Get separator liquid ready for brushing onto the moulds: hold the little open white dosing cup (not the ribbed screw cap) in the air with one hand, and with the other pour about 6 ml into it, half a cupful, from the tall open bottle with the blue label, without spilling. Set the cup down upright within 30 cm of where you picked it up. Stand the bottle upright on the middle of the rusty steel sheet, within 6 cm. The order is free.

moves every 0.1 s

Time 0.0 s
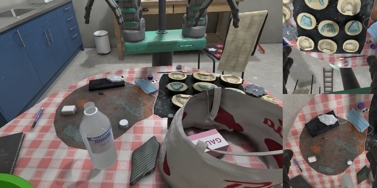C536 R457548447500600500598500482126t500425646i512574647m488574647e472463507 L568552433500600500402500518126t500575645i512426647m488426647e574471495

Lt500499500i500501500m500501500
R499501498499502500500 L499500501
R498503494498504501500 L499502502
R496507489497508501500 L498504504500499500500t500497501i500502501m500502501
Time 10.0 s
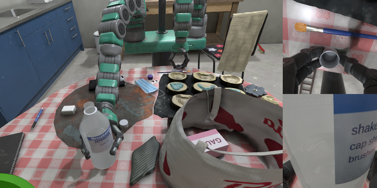C536 R465613333506514401400500494056t500463644i512534646m488537646e465559448 L547627490500600500400500494026t500523645i512480646m488480646e549497510

Li500504499
hold
R500499500
R500497500 L500499500
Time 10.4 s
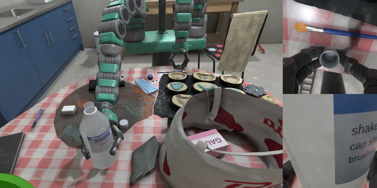C536 R465613333506514401400500494056t500463644i512534646m488537646e465559448 L547627490500600500400500494026t500523645i512480646m488480647e549497510

R500493501 L500496500
R500487502 L500492500
R500482502500500501500 L501488500
R500478503500500502500t500517498i500487498m500487498 L501485500
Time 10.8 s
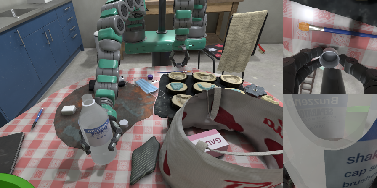C536 R465607334506514401400499494049t500464644i512530645m488532645e464555449 L548623490500600500400500494026t500523645i512480646m488480647e549495513

R501477505500499503500 L500482499e505487511
R501479507501499504500 L500479499
R502481509501500506500 L501479497500499500500
R504483512501500508500 L502480495500498500500
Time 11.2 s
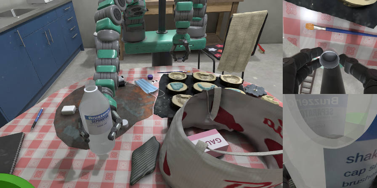C536 R466599338505515401401491494050t500464644i512530645m488532646e462547453 L548614489500600500400500493026t500523645i512480646m488480647e551489518

R506486516502499510500 L502481494500498500500
R507487520502499511500e493484520 L502481491500498500500
R511484524502499513500 L504481488500497500500
R514487528503499514500 L506481485500496500500
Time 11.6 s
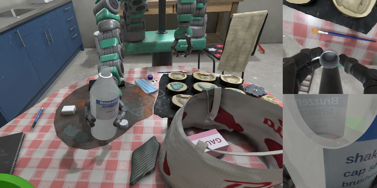C536 R470593348503518402404474492050t500464644i512530645m488532646e460540462 L549605484500600500401500489026t500523645i512480646m488480647e553484521

R519487532502498515500 L507481479500495500500
R522490535502498517500 L508481475500494500500
R525491537503498518500 L510482471500494500500
R527492538503499519500 L511483467500493500500
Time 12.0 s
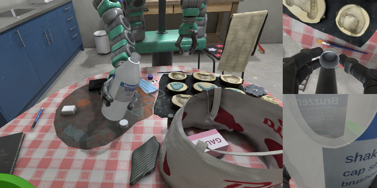C536 R480589363500522402413451489050t500464644i512530645m488532646e458532471 L553597473500600501402500480026t500523645i512480646m488480647e555481517

R528493538503499519500 L512485461499492500500
R529497538504499519500 L514487457500492499500
R531498536504499519500 L515488454500492500500
R531499533503499519500 L515489451499491500500
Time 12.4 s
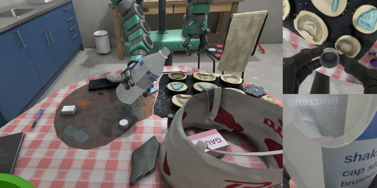C536 R494587379495526403431430485050t500464644i512530645m488532646e470521476 L558591453500600501405500468026t500523645i512480646m488480647e558482505

R530499528503499519500 L515492449499490500500
R530501525504499518500 L514493449499490500500
R528499519503500517500 L513495448499490500500
R526499515502500516500 L512496449499490500500
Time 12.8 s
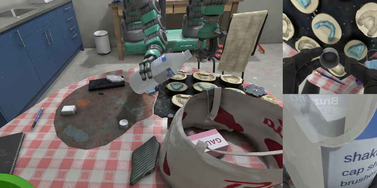C536 R507588389489528405451415481050t500463644i512530645m488532646e491514479 L564588430500600501411501454026t500523645i512480646m488480647e564488488

R524499512502500514500 L510498451499489500500
R521499508502500512500 L508498455499489500500
R518499505502500510500 L506499459498490501500
R515500503502500509500 L504499462498491500500
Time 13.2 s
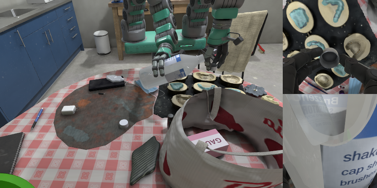C536 R515588392484528405467408478050t500463644i512530645m488532646e507513482 L567587411500600500420500441026t500523645i512480646m488480647e572497472

R512500501502500508500 L501499468499491500500
R509501501502501506500 L499501472500491500500
R507501501501500504500 L497500478499491500500
R505501501501499503500 L495500482499492500500
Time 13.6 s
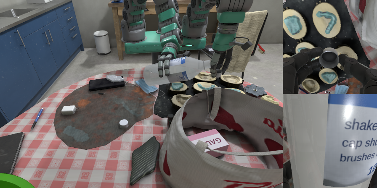C536 R518588392482528406473406478048t500464645i512531645m488527645e514513483 L566587399500600500429500430025t500522645i512480647m488480647e576506461

R504501501501499503500m500492498 L492498486499494500500
L492500490500494500500
Ri500484497m500494499 L491499492499495500500m500506498
L491499495499496500500
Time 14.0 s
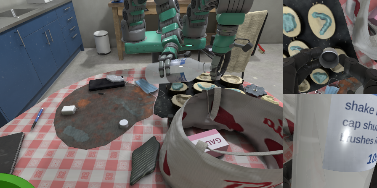C536 R519588392481528406473406478048t500464645i512533646m488526645e515513483 L564587395500600500436500423025t500522645i512480647m488480647e576511457

L491499498500497500500
L491499499500497499500e490499499
Rt500517496i500482496m500496499 L492499500500498499500e489496500
L494499500500499500500e492496501
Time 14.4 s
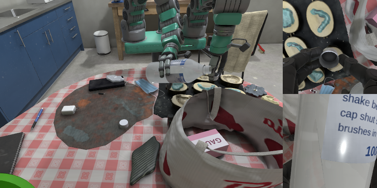C536 R519588392481528406473406478047t500465644i512533646m488525645e515513483 L561586395500600500440500420025t500522645i512480647m488480647e574511456

hold
L496500501500500499500
hold
hold
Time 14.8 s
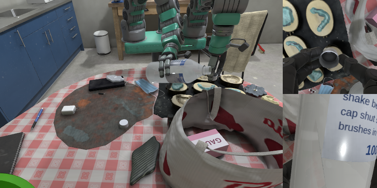C536 R519588392481528406473406478046t500466644i512533646m488525644e515513483 L561586395500600500441500419025t500522645i512480647m488480647e572511456

hold
hold
L499499502
R502501502501499500500 L500499504
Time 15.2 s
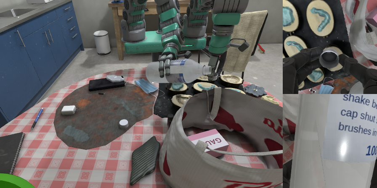C536 R519588392481528406473406478046t500466644i512533646m488525644e515513483 L561586395500600500441500419025t500522645i512480647m488480647e572510456

R501501502501499499500 L502499506
R501501501500499498500 L505499508
R500500501500500497500 L508499510
R500500501500501496500 L510500512
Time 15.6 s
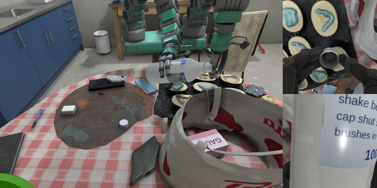C536 R519588392481528406469407479046t500465644i512532645m488525644e514513483 L564586399500600500440500420025t500522645i512480647m488480647e573506460

R500500501500501495500 L510501513
R500500500500501495500 L509499512
R500499500500501496500 L509500512
R500498500500501497500 L507500509
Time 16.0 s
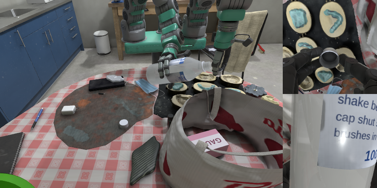C536 R519589392482528406463409480046t500465644i512531645m488525644e512514482 L568586403500600500440500420025t500522645i512480647m488480647e575501464

R500499500500501497500 L505501506
L503500504
R499499501501501499500
L500499500
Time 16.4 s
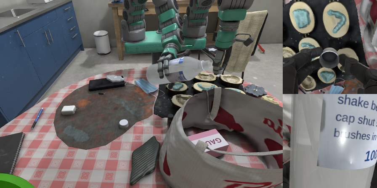C536 R519589392481528406460410481046t500465644i512531645m488525644e512514482 L569586405500600500440500420025t500522645i512480647m488480647e575500466

hold
R500499500
hold
hold
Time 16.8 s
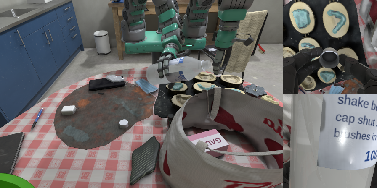C536 R519589392481528406460410481046t500465644i512531645m488525644e512514482 L569586405500600500440500420025t500522645i512480647m488480647e575500466

hold
R499499501501499500500
R498499503
R497498504501498501500
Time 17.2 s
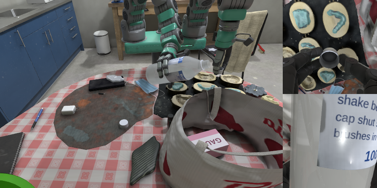C536 R519589393482528406460410481046t500465644i512531645m488525644e511514482 L569586405500600500440500420025t500522645i512480647m488480647e575500465

R496498506502497501500
R495497509502496501500m500498500
R494497511502495501500
R494498513503494502500
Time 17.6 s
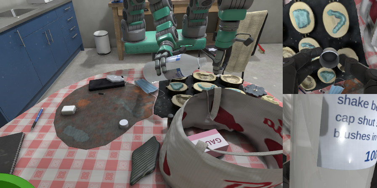C536 R517588397488530405463410476046t500465644i512531645m488525645e507511485 L569586405500600500440500420025t500522645i512480647m488480647e575500465

R494500514504492502500
R496501515504491502500
R498501514504491503500
R501502513504491503500
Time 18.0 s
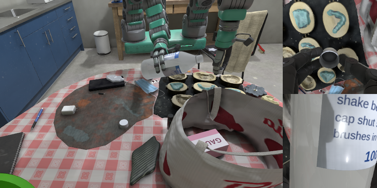C536 R516589404499534406471410468046t500465644i512531645m488525645e500508489 L569586405500600500440500420025t500522645i512480647m488480647e575500465

R504503510504491503500
R508503507504490503500
R512502503504490502500
R515501500503491502500
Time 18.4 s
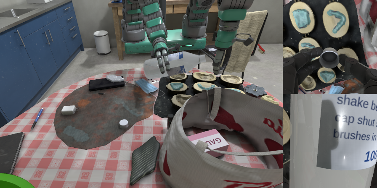C536 R521591406512539408479411460046t500465644i512531645m488525645e496506490 L569586405500600500440500420025t500522645i512480647m488480647e575500465

R516500497503493502500
R517500495503493502500
R516499495503494502500
R513499494502495502500
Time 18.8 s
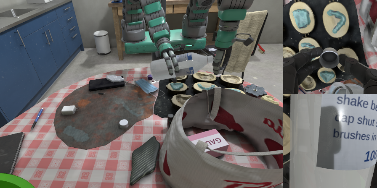C536 R527591404518541411485411456046t500465644i512531645m488525645e498505489 L569586405500600500440500420025t500522645i512480647m488480647e575500466

R511498495502496501500t500523494i500479496m500487497
R508498496
R505498498501499500500
R502498499
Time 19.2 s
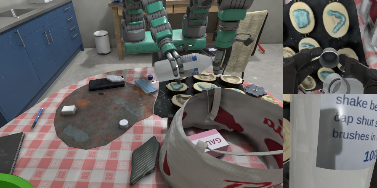C536 R531591402521543412488412454043t500466644i512530645m488523644e499505487 L569586405500600500440500420025t500522645i512480647m488480647e575500466

hold
hold
hold
hold
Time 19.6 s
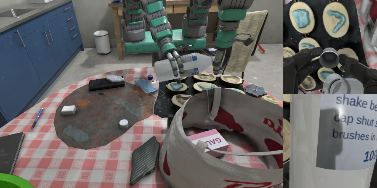C536 R531591402521543412488412454043t500466644i512530645m488523644e499505487 L569586405500600500440500420025t500522645i512480647m488480647e575500466

hold
hold
hold
hold
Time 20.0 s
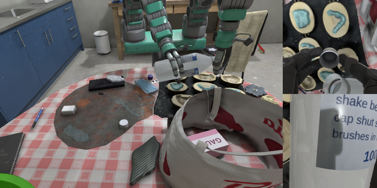C536 R531591402521543412488412454043t500466644i512530645m488523644e499505487 L569586405500600500440500420025t500522645i512480647m488480647e575500466

hold
hold
hold
hold
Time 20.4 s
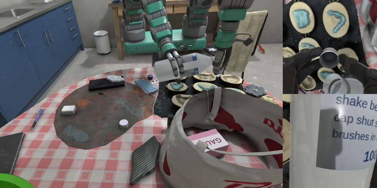C536 R531591402521543412488412454043t500466644i512530645m488523644e499505487 L569586405500600500440500420025t500522645i512480647m488480647e575500466

hold
R500499501500500501500
hold
R500499500501500501500
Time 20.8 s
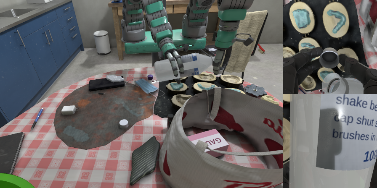C536 R531591402521543412489412454043t500466644i512530645m488523644e500505488 L569586405500600500440500420025t500522645i512480647m488480647e575500466

R500498500501500502500
R500498500501500502500
R501499501501501502500
R501499501501501503500
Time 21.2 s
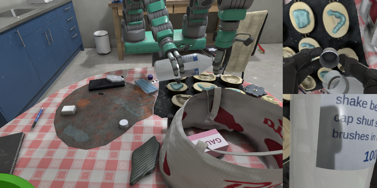C536 R531591402519544412491412454043t500466644i512530645m488523644e502504488 L569586405500600500440500420025t500522645i512480647m488480647e575500465

R500499501501500503500
R500499500501500503500
hold
R501499501501501502500
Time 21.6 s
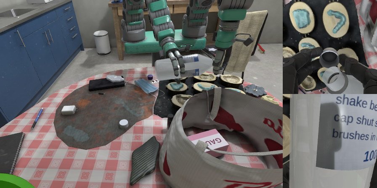C536 R531591402517545412494412454043t500466644i512530645m488523644e506504489 L569586405500600500440500420025t500522645i512480647m488480647e575500466

R500499501502500502500
R500499501501500502500
hold
hold
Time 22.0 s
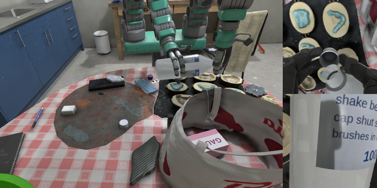C536 R531591402516546412496412453043t500466644i512530645m488523644e508503490 L569586405500600500440500420025t500522645i512480647m488480647e575500466

hold
R500499500501500500500
hold
hold
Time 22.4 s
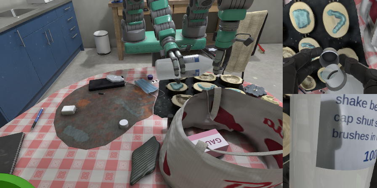C536 R531591402516546413496412453043t500466644i512530645m488523644e508503490 L569586405500600500440500420025t500522645i512480647m488480647e575500466

hold
hold
hold
R500498500
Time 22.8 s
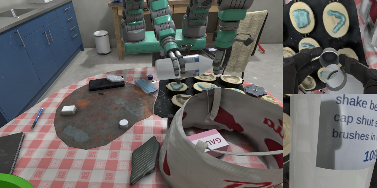C536 R531591402516546413496412453043t500466644i512530645m488523644e508503490 L569586405500600500440500420025t500522645i512480647m488480647e575500466

R500497500501500501500
hold
hold
hold
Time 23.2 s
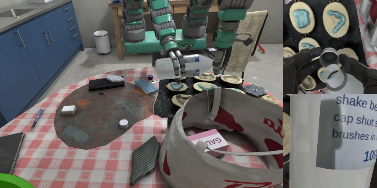C536 R531591402516546413497412453043t500466644i512530645m488523644e509503491 L569586405500600500440500420025t500522645i512480647m488480647e575500466

hold
hold
R500498500500499501500
R499498499
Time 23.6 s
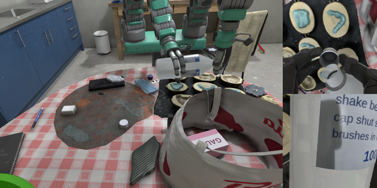C536 R532591402516546413498412453043t500466644i512530645m488523644e509503491 L569586405500600500440500420025t500522645i512480647m488480647e575500466

hold
hold
hold
hold
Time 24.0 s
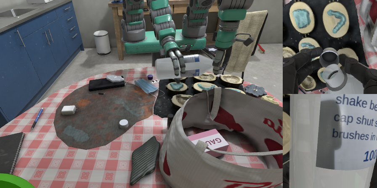C536 R531590402516546413498412453043t500466644i512530645m488523644e508503490 L569586405500600500440500420025t500522645i512480647m488480647e575500466

hold
R500498500
R500497500500500501500
hold
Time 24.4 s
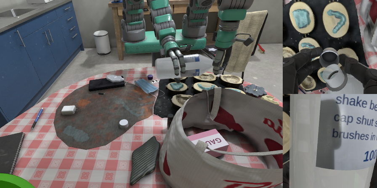C536 R531590401516546412499411453043t500466644i512530645m488523644e509503491 L569586405500600500440500420025t500522645i512480647m488480647e575500465

hold
hold
hold
hold
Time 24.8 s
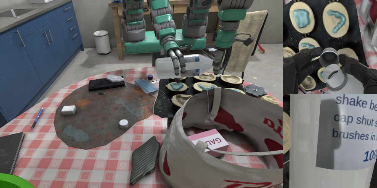C536 R531590401516546412499411454043t500466644i512530645m488523644e509503491 L569586405500600500440500420025t500522645i512480647m488480647e575500466

R500498500501499501500
hold
hold
hold
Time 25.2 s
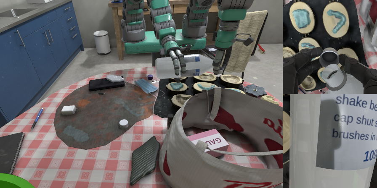C536 R531590401516546413500412453043t500466644i512530645m488523644e509502491 L569586405500600500440500420025t500522645i512480647m488480647e575500466

hold
R500498500
hold
R499498500
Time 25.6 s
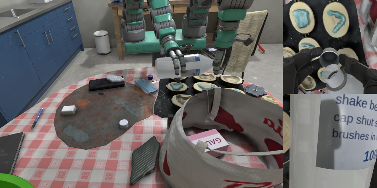C536 R531590401516546413500412453043t500466644i512530645m488523644e509502491 L569586405500600500440500420025t500522645i512480647m488480647e575500466

R499498500500500501500
hold
hold
hold
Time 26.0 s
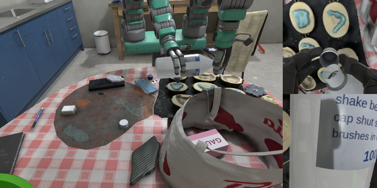C536 R531589401515546412501411454043t500466644i512530645m488523644e510502491 L569586405500600500440500420025t500522645i512480647m488480647e575500466

hold
hold
R500498500501499500500
R500498499501499501500
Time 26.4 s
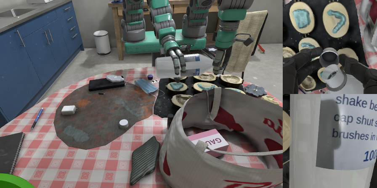C536 R531589401516546413502411454043t500466644i512530645m488523644e509502491 L569586405500600500440500420025t500522645i512480647m488480647e575500466

hold
hold
R500498501
hold
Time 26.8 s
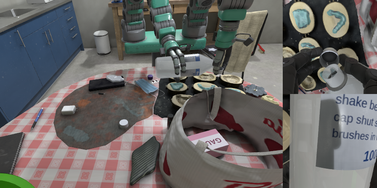C536 R531589401516546413502411454043t500466644i512530645m488523644e510502491 L569586405500600500440500420025t500522645i512480647m488480647e575500466

hold
hold
hold
hold
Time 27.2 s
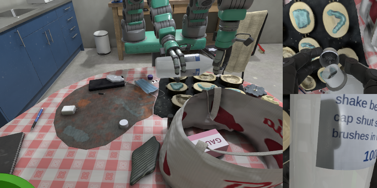C536 R531589401516546413502411454043t500466644i512530645m488523644e510502491 L569586405500600500440500420025t500522645i512480647m488480647e575500466

hold
hold
hold
hold
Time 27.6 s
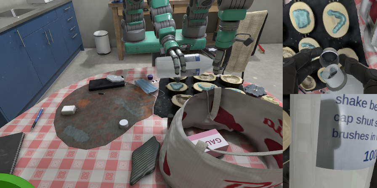C536 R531589401516546413502411454043t500466644i512530645m488523644e510502491 L569586405500600500440500420025t500522645i512480647m488480647e575500466

hold
hold
hold
hold
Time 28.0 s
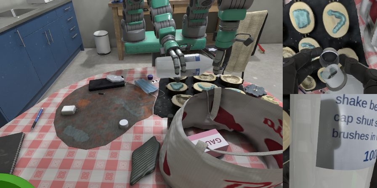C536 R531589401516546413502411454043t500466644i512530645m488523644e510502491 L569586405500600500440500420025t500522645i512480647m488480647e575500466

hold
hold
hold
hold
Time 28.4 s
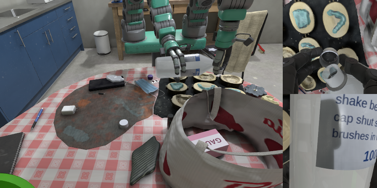C536 R531589401516546413502411454043t500466644i512530645m488523644e510502491 L569586405500600500440500420025t500522645i512480647m488480647e575500466

hold
hold
hold
hold
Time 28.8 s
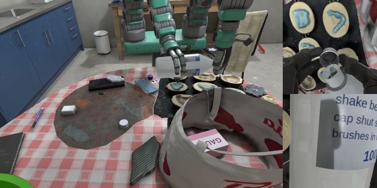C536 R531589401516546413502411454043t500466644i512530645m488523644e510502491 L569586405500600500440500420025t500522645i512480647m488480647e575500466

hold
hold
hold
hold
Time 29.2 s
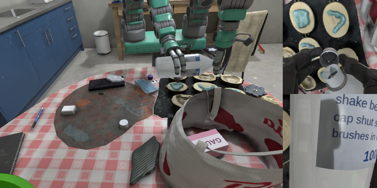C536 R531589401516546413502411454043t500466644i512530645m488523644e510502491 L569586405500600500440500420025t500522645i512480647m488480647e575500466

hold
hold
hold
hold
